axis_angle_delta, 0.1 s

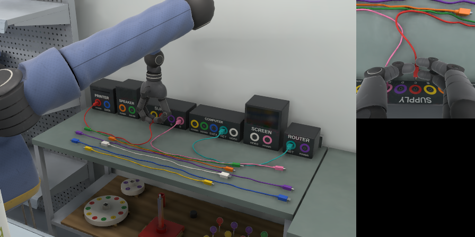R 767 -34 48, -8 -1 -100, -18 98 0, 2, tips 0 -13 158, 15 9 161, -15 15 158. Base. Camera -396 -1181 824, 68 60 -42, 65 -76 -2

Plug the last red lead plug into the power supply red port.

position: 0.0 0.1 0.0; rotation: 0.12 0.11 0.99 0.5; gripper: 0.0; thumb: 0.0 2.0 -1.5; index: 0.0 -2.1 -1.3; middle: 0.0 -1.6 -0.9
base: 0.0 0.0 0.0
